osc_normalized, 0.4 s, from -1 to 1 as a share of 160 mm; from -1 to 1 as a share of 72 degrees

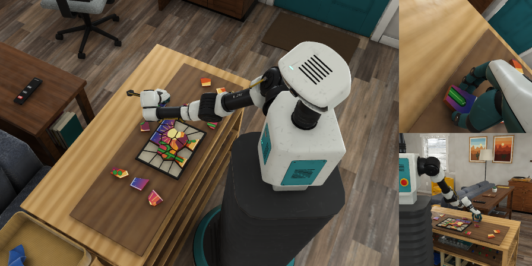R 434 -535 29, -1 -2 -100, -35 -94 2, 37, tips 15 19 125, 24 70 125, 6 72 125, -10 41 63, -21 40 56. Base. Camera 299 522 1428, -3 -54 -84, -100 4 2

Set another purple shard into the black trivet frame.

[0.000, 0.000, 0.129, 0.001, 0.001, 0.006, 0.55, 0.000, 0.000, 0.000, 0.000, 0.000, 0.000, 0.000, 0.000, 0.000, 0.000, -0.001, -0.017, -0.001, 0.002, -0.015, 0.000, 0.000, 0.000]
